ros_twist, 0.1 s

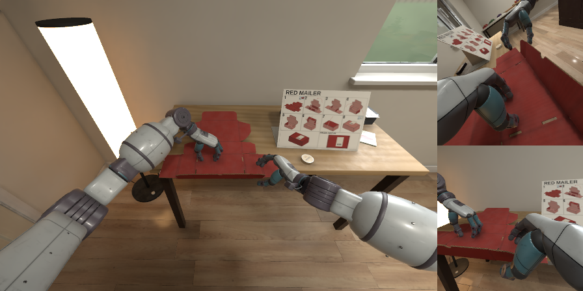R 659 -181 837, 30 56 -77, 95 -13 27, 68, tips 21 14 153, 30 102 155, 6 102 155. L 779 49 803, -2 0 -100, -9 100 1, 44, tips 22 -25 153, 30 -90 154, 6 -89 154. Base. Head 0 43. Camera 211 0 1412, 73 0 -68, 0 -100 0

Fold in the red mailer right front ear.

right_twist: {linear: {x: 0.152, y: 0.003, z: -0.013}, angular: {x: 0.22, y: 0.37, z: 0.19}}
right_gripper: {position: 0.069}
right_thumb: {thumb_x: 0.000, thumb_y: 0.000, thumb_z: 0.000}
right_index: {index_x: 0.000, index_y: 0.000, index_z: 0.000}
right_middle: {middle_x: 0.000, middle_y: 0.000, middle_z: 0.000}
left_twist: {linear: {x: 0.000, y: 0.000, z: 0.000}, angular: {x: 0.00, y: 0.00, z: 0.00}}
left_gripper: {position: 0.038}
left_thumb: {thumb_x: 0.000, thumb_y: 0.000, thumb_z: 0.000}
left_index: {index_x: 0.000, index_y: 0.000, index_z: 0.000}
left_middle: {middle_x: 0.000, middle_y: 0.000, middle_z: 0.000}
cmd_vel: {linear: {x: 0.000, y: 0.000}, angular: {z: 0.00}}
head: {pan: 0.00, tilt: 0.00}
